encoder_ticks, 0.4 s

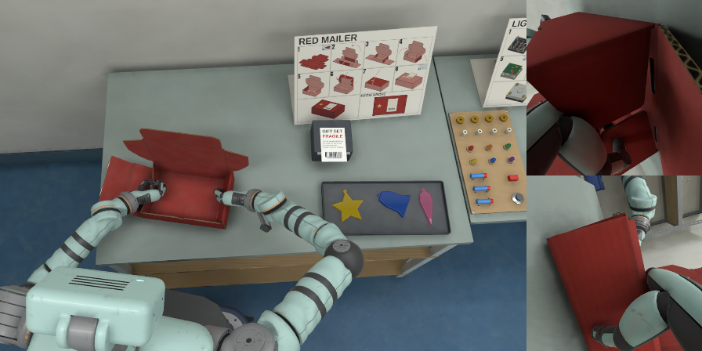R joints 66 47 -93 85 -6 18 29, 498 -58 39, 43 35 -83, -20 93 29, 24, tips 14 20 104, 17 57 105, 3 56 104. L joints 7 26 -22 105 41 -31 -74, 500 161 45, 88 12 -47, -14 99 1, 0, tips 15 -30 91, 16 -41 92, 5 -38 52. Torso joints 254. Base. Camera 66 -250 1395, 35 7 -93, 20 -98 1
2801,2588,988,3021,1984,2251,2375,24,14,20,104,17,57,105,3,56,104,2129,2349,1795,3243,2511,1696,1208,0,15,-30,91,16,-41,92,5,-38,52,254,0,0,2048

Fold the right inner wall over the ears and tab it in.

2782,2585,1010,3005,1977,2290,2349,55,12,7,104,18,78,103,4,69,105,2129,2349,1793,3241,2510,1700,1205,1,18,-53,75,22,-20,69,5,-37,52,254,0,0,2048
